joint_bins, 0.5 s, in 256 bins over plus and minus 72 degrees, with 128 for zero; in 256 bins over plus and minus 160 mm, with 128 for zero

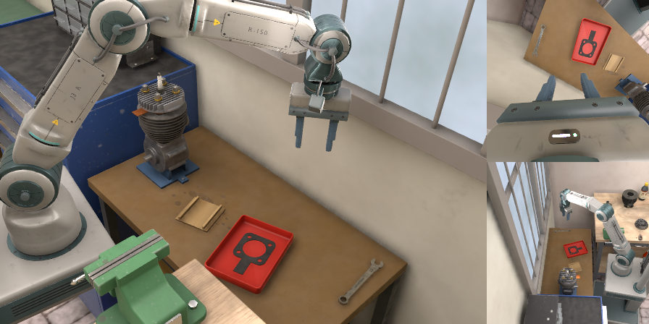R joints 24 29 -8 73 5 78 101, 557 -272 343, 0 2 -100, -73 68 1, 50. Torso joints 501. Base. Camera -38 -881 943, 45 65 -61, 83 -56 2

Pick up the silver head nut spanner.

139 156 123 96 135 132 137 115 128 128 128 128
